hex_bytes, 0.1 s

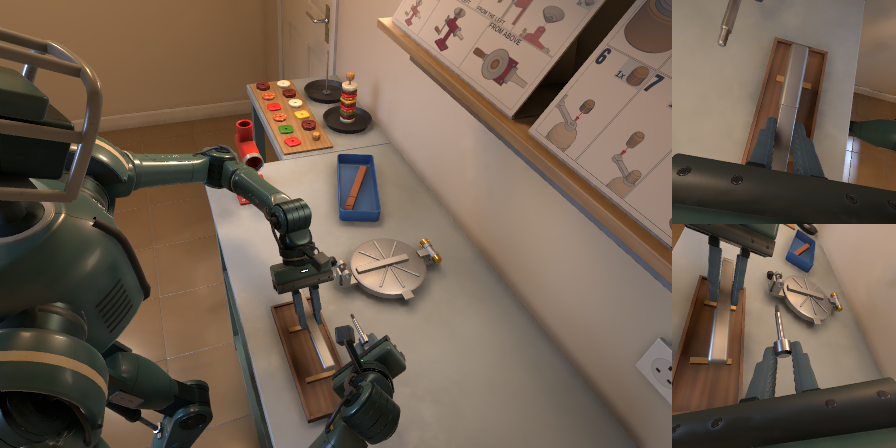R 90 710 480, 7 52 85, 75 -59 30, 19. L -13 763 571, 20 84 -50, -93 0 -37, 20. Base. Camera 841, 3 66 75, 100 -5 0

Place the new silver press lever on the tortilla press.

800800800800800800FF17DB7A27AB868811763FFF800800800
